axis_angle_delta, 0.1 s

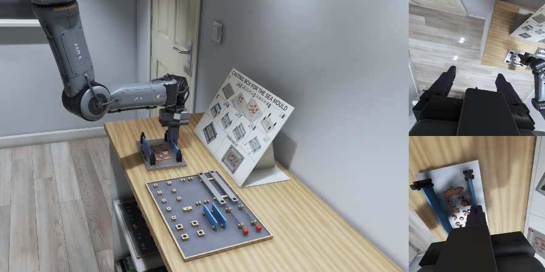R 414 -39 50, 0 0 -100, 100 -7 0, 3. L 440 374 555, 0 0 -100, 0 -100 0, 94. Base. Camera -6 -1152 665, 39 81 -44, 91 -40 8

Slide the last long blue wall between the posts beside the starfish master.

right position: 0.0 0.0 -0.8; rotation: 0.67 -0.22 -0.71 0.1; gripper: 0.0
left position: 0.0 0.0 0.0
